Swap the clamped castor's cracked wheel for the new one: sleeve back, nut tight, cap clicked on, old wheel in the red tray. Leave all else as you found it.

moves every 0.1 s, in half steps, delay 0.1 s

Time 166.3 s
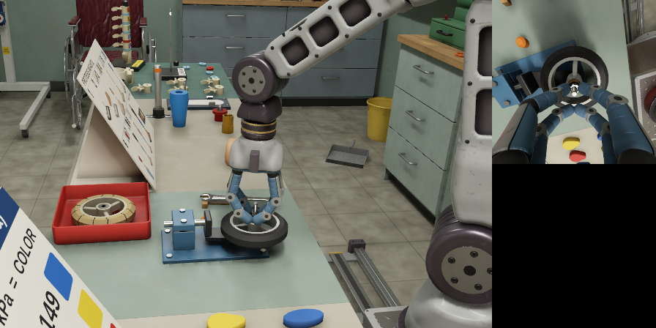C523 R509615466500600500599500484010t518488647i518514647m482507644r482493644e580501433

R500502500t501500500i500499500m500501500r500501500
Ri500500499r500501500
Rt500500499i500500499m500501500r500499500
Rt500499499i500501499m500502500r500498500
Rt500497499i500503500m500504500r500496500
Rt500494500i500506500m500507501r500492501
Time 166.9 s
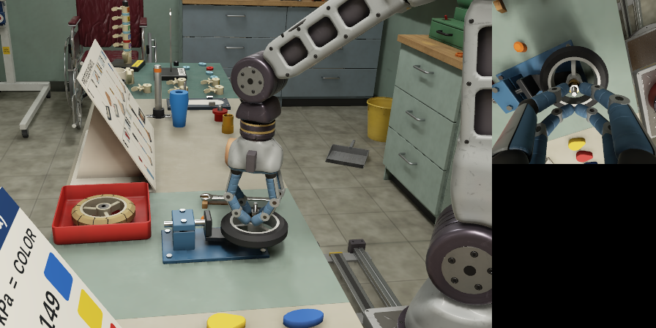C523 R509615466500600500598500480013t518486647i518515647m482508644r482492644e580501433

Rt500495500i500504500m500508501r500492501
Rt500497500i500502500m500507502r500493502
hold
Rr500497501
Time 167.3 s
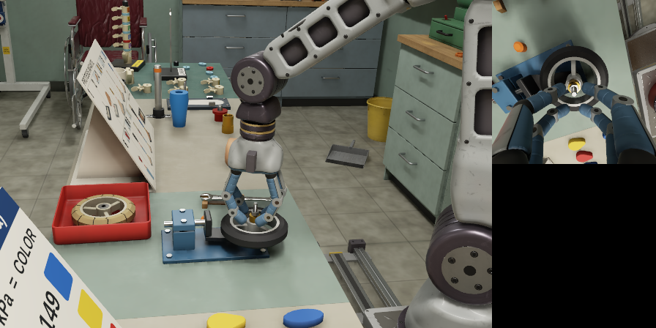C523 R509615466500600500598500480023t518481646i518520647m482516645r482484646e580501433

hold
Rm500501500
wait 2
R500470500
R501440502501496502500t500498500i500502500m500503500r500497500
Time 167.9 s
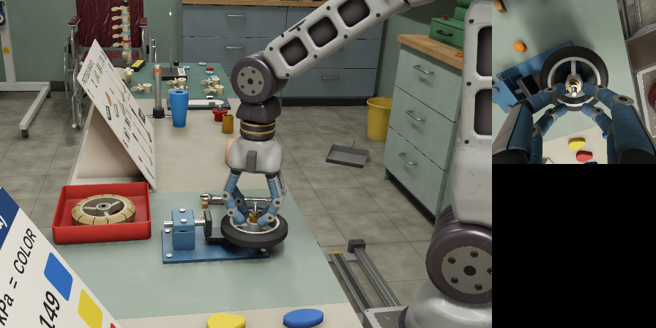C523 R509615466500600500598500480023t518481646i518520647m482519646r482481647e580501433

R503426510502472504500t500496500i500504500m500505500r500495500
R506436520505442504500
R506454530509414504500
R507472535512396505500
